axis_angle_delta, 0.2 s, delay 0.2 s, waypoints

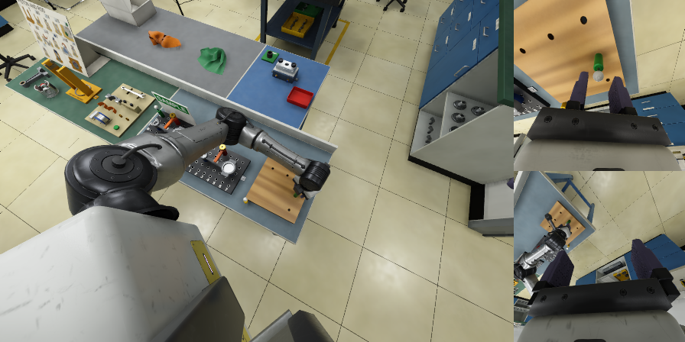R 555 -146 565, 0 0 -100, 0 -100 0, 94. L 444 101 108, 0 0 -100, -3 -100 0, 35. Base. Head 57 69. Camera 190 47 794, 19 30 -93, 84 -54 0

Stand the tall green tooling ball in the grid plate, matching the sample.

right position: 0.0 0.0 0.0
left position: -0.2 0.2 -5.2; rotation: 0.44 0.30 -0.85 0.4
base: 0.0 0.0 0.0
head: -0.1 0.0
